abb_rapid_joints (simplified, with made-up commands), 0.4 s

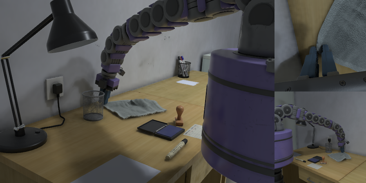R joints 17 35 0 1 5 19 -118, 757 -205 775, 23 0 -97, -96 -14 -23, 13. Torso joints 187. Camera -96 731 1172, 56 -79 -27, -81 -59 4
MoveAbsJ [17.4,35.4,0.0,1.1,4.9,18.8,-117.8], v10, fine, tool0;
g_MoveTo 12.9;
Set_torso [186.8];

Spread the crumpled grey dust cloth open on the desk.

MoveAbsJ [17.5,35.0,-0.1,1.6,5.0,18.5,-117.9], v10, fine, tool0;
g_MoveTo 16.9;
